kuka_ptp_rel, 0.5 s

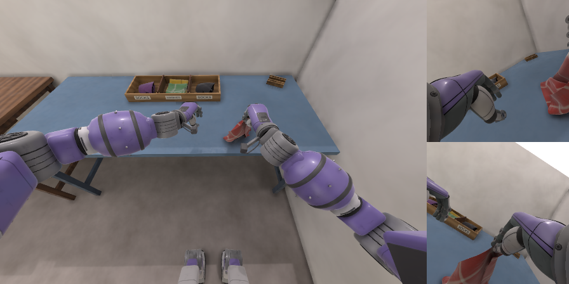R joints 31 38 -37 121 -17 -51 60, 522 -128 204, 60 10 -79, 79 4 61, 0, tips 13 42 125, 22 49 125, 4 50 126, -12 47 122. L joints 76 41 -86 100 6 -42 84, 572 67 148, 33 -24 -91, -91 17 -37, 31, tips 15 -24 124, 21 -70 126, 4 -70 125, -13 -70 122. Torso joints 496. Base. Head 0 54. Camera 122 0 600, 59 0 -81, 0 -100 0

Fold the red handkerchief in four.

R: PTP_REL {A1 15.49, A2 4.37, A3 0.85, A4 4.52, A5 23.79, A6 -11.00, A7 -7.56}
L: PTP_REL {A1 0.04, A2 0.02, A3 0.01, A4 0.07, A5 0.02, A6 -0.05, A7 -0.02}
L: GRIP(30.8)
